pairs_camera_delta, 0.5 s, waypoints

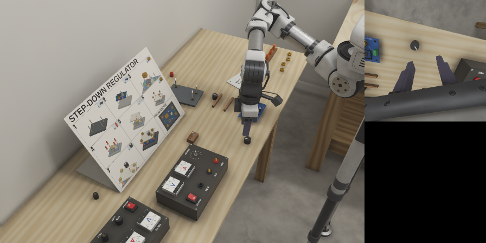R 211 18 1162, 2 73 69, -6 69 -72, 44. Base. Camera 930, -4 -72 -70

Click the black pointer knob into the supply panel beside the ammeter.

position x=+21 y=+17 z=+55 rotation rx=+0.7 ry=+7.0 rz=+5.7 | base forward=+0 left=+0 turn_left=+0.0
